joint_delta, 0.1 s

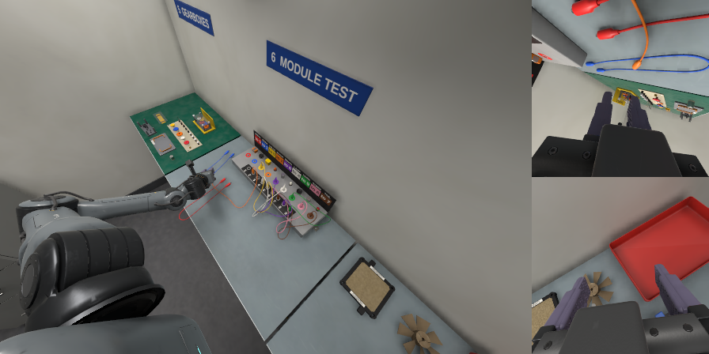R joints -6 -4 20 133 16 -77 -14, 453 -431 223, 68 -30 -67, -41 -91 0, 94. L joints -54 55 15 112 22 -51 -93, 325 645 99, 50 66 -56, -85 51 -17, 25. Torso joints 479. Base. Head 50 55. Camera 206 56 801, 37 45 -82, 77 -64 0

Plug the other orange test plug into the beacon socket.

R500502499501501498501500 L547548354444659505380500 T499 B500500500
